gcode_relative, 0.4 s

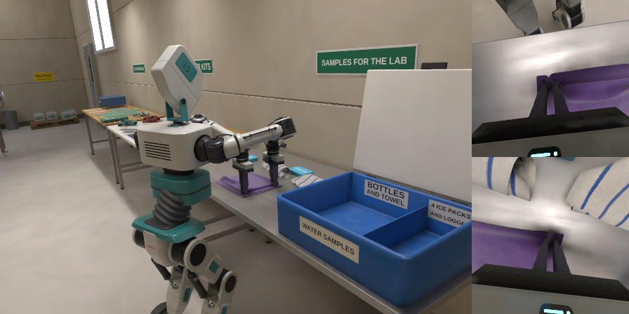R 506 -221 20, 0 0 -100, -35 -94 0, 12. L 335 -147 19, 1 0 -100, 35 94 0, 14. Base. Camera -962 -1156 687, 75 60 -28, 61 -79 -7

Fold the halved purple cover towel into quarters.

T1 G91 G1 X0.2 Y0.2 Z4.1 A0.1 B-0.2 C0.0 S7.0
T2 G91 G1 X0.2 Y0.2 Z3.5 A-0.5 B0.2 C0.0 S8.3
